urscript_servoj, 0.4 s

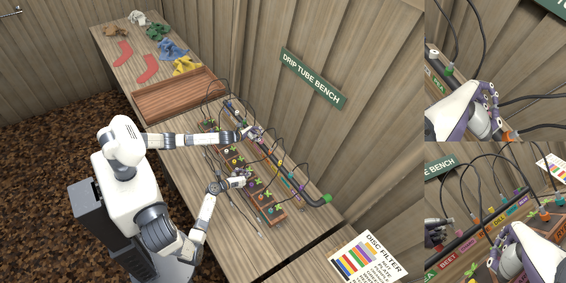R joints 12 5 -44 88 -61 -44 148, 600 20 920, 74 60 -31, 65 -75 12, 0, tips 21 36 106, 19 57 108, 7 45 63, -10 44 55, -22 42 51. L joints 39 17 -39 80 -5 -43 126, 761 93 1019, 66 -66 -36, -66 -74 12, 0, tips 17 -36 105, 24 -56 108, 7 -45 63, -10 -43 56, -22 -42 50. Torso joints 784. Base. Camera 83 -585 2204, 28 53 -80, 88 -48 -1
servoj([0.2009, 0.0906, -0.7694, 1.5424, -1.0576, -0.7642, 2.5873]) # right
rq_move(255) # right
set_thumb([0.021, 0.036, 0.106]) # right
set_index([0.019, 0.057, 0.108]) # right
set_middle([0.007, 0.045, 0.063]) # right
set_ring([-0.010, 0.044, 0.055]) # right
set_little([-0.022, 0.042, 0.051]) # right
servoj([0.6784, 0.2968, -0.6839, 1.3907, -0.0843, -0.7552, 2.1975]) # left
rq_move(255) # left
set_thumb([0.017, -0.036, 0.105]) # left
set_index([0.024, -0.056, 0.108]) # left
set_middle([0.007, -0.045, 0.063]) # left
set_ring([-0.010, -0.043, 0.056]) # left
set_little([-0.022, -0.042, 0.050]) # left
set_torso([0.784])
set_base([0.000, 0.000, 0.0000])

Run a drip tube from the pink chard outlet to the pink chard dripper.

servoj([0.1977, 0.0881, -0.7717, 1.5240, -1.0667, -0.7600, 2.6027]) # right
set_thumb([0.021, 0.060, 0.089]) # right
set_index([0.025, 0.031, 0.086]) # right
set_ring([-0.010, 0.043, 0.055]) # right
set_little([-0.022, 0.042, 0.050]) # right
servoj([0.6813, 0.2955, -0.6841, 1.3843, -0.0819, -0.7524, 2.1965]) # left
rq_move(254) # left
set_thumb([0.021, -0.045, 0.101]) # left
set_index([0.021, -0.044, 0.100]) # left
set_ring([-0.010, -0.043, 0.055]) # left
set_little([-0.022, -0.043, 0.049]) # left
set_base([0.000, 0.000, 0.0001])
